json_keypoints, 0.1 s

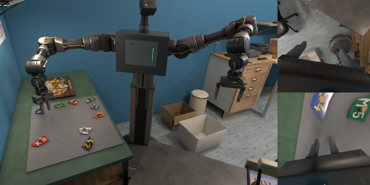R 434 -553 67, -1 0 -100, -94 35 1, 30. L 360 522 257, 0 0 -100, 0 -100 0, 110. Base. Camera 1286 155 718, -88 -12 -46, -16 99 4
{"right": {"points": [434.7, -552.5, 187.2, 457.6, -561.3, 67.1, 410.3, -543.8, 67.4]}, "left": {"points": [359.9, 522.0, 376.9, 359.8, 457.0, 256.9, 359.8, 587.0, 256.9]}, "base": [0.0, 0.0, 0.000]}

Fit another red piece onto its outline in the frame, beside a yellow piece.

{"right": {"points": [495.6, -522.3, 186.6, 518.8, -531.2, 66.5, 471.5, -513.8, 66.6]}, "left": {"points": [359.7, 522.2, 376.7, 359.7, 457.2, 256.7, 359.6, 587.2, 256.7]}, "base": [0.0, -0.1, 0.000]}
